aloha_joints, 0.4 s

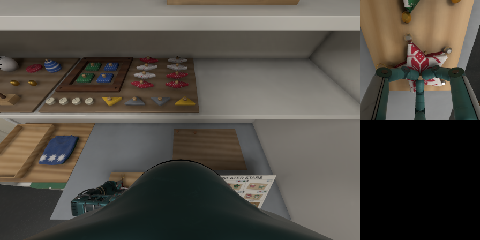R joints -88 28 46 -34 -95 -57, 152 397 50, 0 1 -100, -86 51 0, 7, tips 0 -11 135, 11 6 135, -10 6 135. Torso joints 839. Base. Camera 101 0 922, 56 0 -83, 1 -100 0
[-1.544, 0.488, 0.797, -0.597, -1.652, -0.993, 0.05, 0.000, -0.011, 0.135, 0.011, 0.006, 0.135, -0.010, 0.006, 0.135, 0.839, 0.000, 0.000, 0.000]

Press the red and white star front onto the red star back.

[-1.544, 0.529, 0.678, -0.596, -1.590, -0.951, 0.00, 0.000, -0.003, 0.129, 0.000, -0.002, 0.126, 0.001, 0.000, 0.127, 0.839, 0.000, 0.000, 0.000]
